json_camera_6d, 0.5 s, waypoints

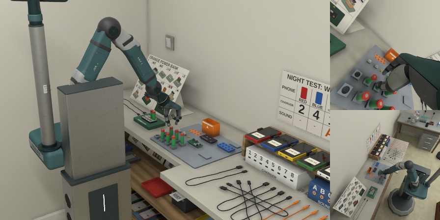R 38 64 2115, 0 93 38, 87 -18 45, 13, tips 15 27 124, 15 67 125, 6 44 74. Base. Camera 960, 0 -93 -38
{"arm": {"position": [0.038, 0.064, 2.115], "rotation": [-0.485, -0.333, 0.809, 0.874, -0.180, 0.451], "gripper": 0.013, "thumb": [0.015, 0.027, 0.124], "index": [0.015, 0.067, 0.125], "middle": [0.006, 0.044, 0.074]}, "base": [0.000, 0.000, 0.000]}

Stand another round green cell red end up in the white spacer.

{"arm": {"position": [0.031, 0.082, 2.135], "rotation": [-0.508, -0.328, 0.797, 0.861, -0.188, 0.472], "gripper": 0.013, "thumb": [0.015, 0.027, 0.124], "index": [0.015, 0.067, 0.125], "middle": [0.006, 0.044, 0.074]}, "base": [0.000, 0.000, 0.000]}
